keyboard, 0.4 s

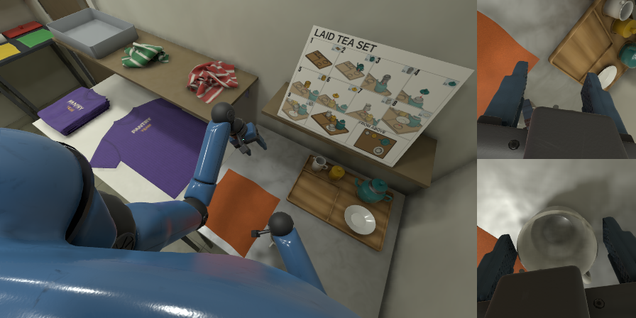R 165 835 168, 16 99 5, 30 0 -95, 93. L 70 627 451, 53 85 2, 85 -53 4, 59. Base. Head 19 57. Camera 883, 0 84 54, 100 0 0

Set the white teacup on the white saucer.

R> f1 x33
